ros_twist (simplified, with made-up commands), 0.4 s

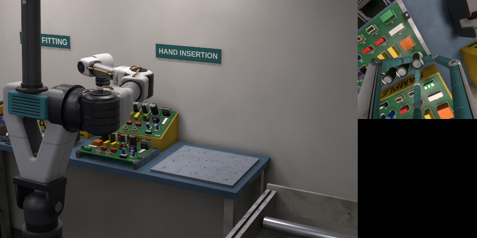R 639 202 871, 0 1 -100, 87 49 0, 24, tips 0 -19 198, 16 9 199, -16 9 199. Base. Camera -1133 -1052 1604, 85 43 -30, 46 -89 0

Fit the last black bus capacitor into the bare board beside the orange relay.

twist: {linear: {x: -0.001, y: -0.001, z: -0.008}, angular: {x: 0.00, y: 0.00, z: 0.00}}
gripper: {position: 0.008}
thumb: {thumb_x: 0.000, thumb_y: 0.018, thumb_z: -0.010}
index: {index_x: -0.024, index_y: -0.019, index_z: -0.019}
middle: {middle_x: 0.022, middle_y: -0.015, middle_z: -0.014}
cmd_vel: {linear: {x: 0.000, y: 0.000}, angular: {z: 0.000}}
